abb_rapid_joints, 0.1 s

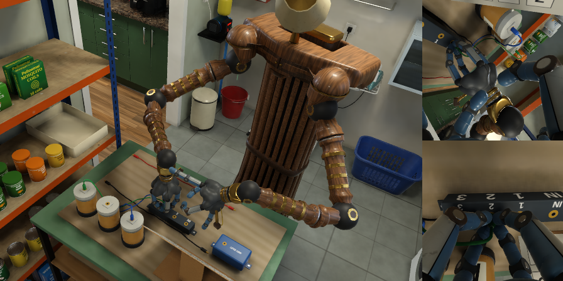R joints 33 65 -91 97 64 -86 5, 679 -49 78, 5 8 -100, 52 85 10, 7, tips 0 -15 178, 12 1 179, 0 12 178, -14 0 181. L joints 63 56 -84 117 77 -56 -113, 693 87 270, 38 -74 -56, 91 41 7, 29, tips 0 24 163, 146 0 157, 0 -24 163, -146 0 158. Torso joints 439. Base. Camera 1339 731 1364, -58 -50 -65, -71 69 11
T_ROB_R: MoveAbsJ [32.9,65.2,-91.4,96.9,64.4,-86.0,5.2], vmax, fine, tool0;
T_ROB_R: g_MoveTo 6.7;
T_ROB_R: Set_thumb [0.0,-14.7,177.8];
T_ROB_R: Set_index [11.8,0.8,178.7];
T_ROB_R: Set_middle [0.4,11.6,178.2];
T_ROB_R: Set_ring [-14.1,0.2,180.7];
T_ROB_L: MoveAbsJ [63.5,56.2,-83.7,117.3,77.2,-55.8,-113.1], vmax, fine, tool0;
T_ROB_L: g_MoveTo 28.6;
T_ROB_L: Set_thumb [0.0,23.9,162.5];
T_ROB_L: Set_index [145.7,-0.1,157.3];
T_ROB_L: Set_middle [0.3,-24.3,162.8];
T_ROB_L: Set_ring [-146.1,0.1,157.5];
Set_torso [439.0];
Set_base [0.0,0.0,0.0];

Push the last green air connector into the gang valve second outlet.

T_ROB_R: MoveAbsJ [32.9,65.2,-91.4,96.8,64.3,-86.0,5.2], vmax, fine, tool0;
T_ROB_R: g_MoveTo 0.0;
T_ROB_R: Set_thumb [0.0,-7.7,173.8];
T_ROB_R: Set_index [0.8,0.8,172.7];
T_ROB_R: Set_middle [0.4,1.6,172.2];
T_ROB_R: Set_ring [-2.1,0.2,173.7];
T_ROB_L: MoveAbsJ [63.5,56.2,-83.8,117.3,77.2,-55.8,-113.2], vmax, fine, tool0;
T_ROB_L: Set_thumb [0.0,23.8,162.5];
T_ROB_L: Set_index [145.3,-0.1,157.3];
T_ROB_L: Set_middle [0.3,-24.4,163.3];
T_ROB_L: Set_ring [-146.1,0.1,157.6];
Set_base [0.0,-0.1,0.0];
